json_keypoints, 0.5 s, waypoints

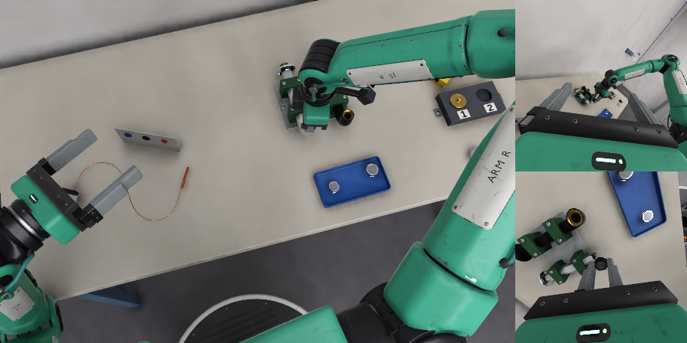R 505 -340 101, 0 0 -100, -91 41 0, 23. L 446 32 388, 42 -91 -9, -84 -42 36, 110. Camera 153 -76 963, 31 -13 -94, -38 -92 0
{"right": {"points": [504.5, -340.4, 221.5, 524.1, -348.7, 101.5, 485.3, -331.0, 101.5]}, "left": {"points": [395.7, 140.2, 398.5, 391.4, 4.5, 411.5, 499.9, 58.7, 364.9]}}

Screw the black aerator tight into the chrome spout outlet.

{"right": {"points": [504.9, -341.2, 221.5, 530.4, -353.8, 101.5, 478.9, -328.0, 101.6]}, "left": {"points": [396.0, 140.0, 398.4, 391.6, 4.2, 411.5, 500.2, 58.5, 364.9]}}
